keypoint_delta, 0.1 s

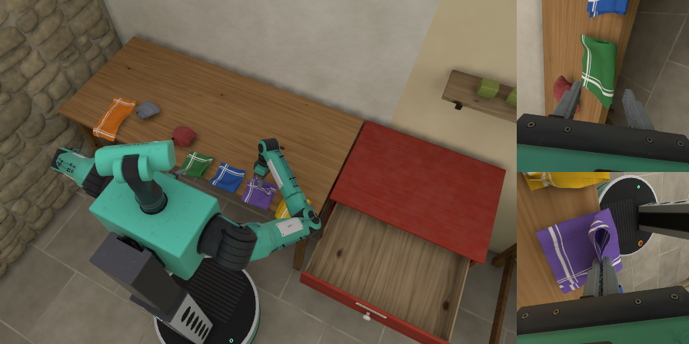R -43 1498 843, -19 91 -38, -42 -42 -80, 2. L -413 1520 903, 38 57 73, -25 82 -51, 59. Base. Camera 2385, -3 85 52, 100 4 0

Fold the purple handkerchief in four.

R509515522496497489493490484 L500500500
